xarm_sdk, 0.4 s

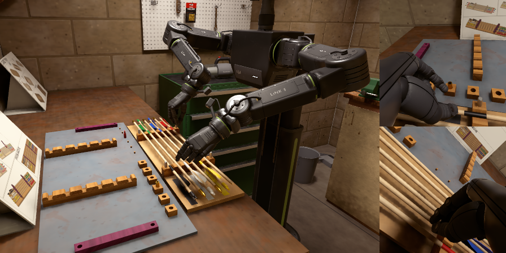R 483 64 83, 0 0 -100, 100 0 0, 0, tips 13 35 104, 20 41 105, 5 41 105, -8 33 53, -18 33 48. L 590 343 94, 37 -47 -80, -85 -51 -9, 11, tips 12 -23 105, 13 -56 106, 6 -37 62, -8 -34 55, -18 -33 50. Base. Camera 867 956 445, -41 -84 -36, -90 43 1
right.set_servo_cartesian([483.5, 64.1, 83.2, 179.8, 0.2, 90.1])
right.set_gripper_position(0)
right.move_thumb(12.5, 34.7, 104.1)
right.move_index(20.0, 41.2, 105.1)
right.move_middle(4.9, 41.3, 105.4)
right.move_ring(-7.8, 33.5, 52.7)
right.move_little(-17.7, 32.6, 47.7)
left.set_servo_cartesian([589.9, 342.6, 94.1, -173.6, -36.3, -62.8])
left.set_gripper_position(112)
left.move_thumb(12.5, -23.0, 104.8)
left.move_index(12.9, -55.7, 105.6)
left.move_middle(5.7, -36.7, 62.1)
left.move_ring(-8.2, -34.0, 55.2)
left.move_little(-17.5, -33.2, 50.0)
base.move(0.0, 0.0, 0.0)

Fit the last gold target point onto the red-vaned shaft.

right.set_servo_cartesian([483.5, 64.1, 83.1, 179.8, 0.3, 90.1])
right.move_thumb(13.2, 39.3, 102.6)
right.move_index(19.5, 39.2, 104.2)
right.move_middle(4.7, 39.1, 104.5)
right.move_ring(-8.8, 34.4, 51.4)
right.move_little(-17.7, 33.6, 45.9)
left.set_servo_cartesian([630.2, 381.7, 69.7, -179.7, -46.6, -50.5])
left.set_gripper_position(113)
left.move_thumb(13.2, -23.5, 104.8)
left.move_index(12.8, -55.9, 105.6)
left.move_ring(-8.2, -34.1, 54.4)
left.move_little(-17.8, -33.2, 49.8)
base.move(0.1, 0.2, 0.0)
